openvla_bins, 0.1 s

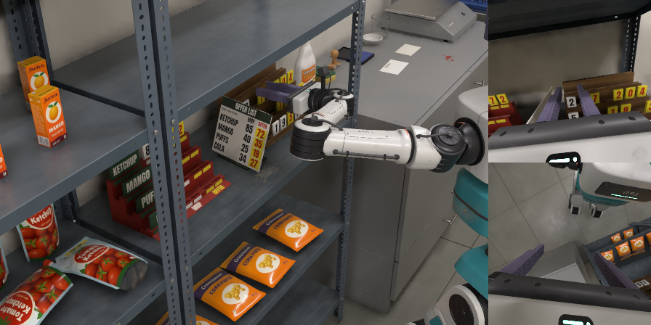R 731 -361 1845, 3 85 53, -93 22 -30, 128. L 61 -214 1943, -79 -23 57, 61 -44 66, 40. Base. Camera 1040, -3 -85 -53

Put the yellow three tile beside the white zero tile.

128 128 128 128 128 128 255 138 125 144 128 128 128 79 128 128 128
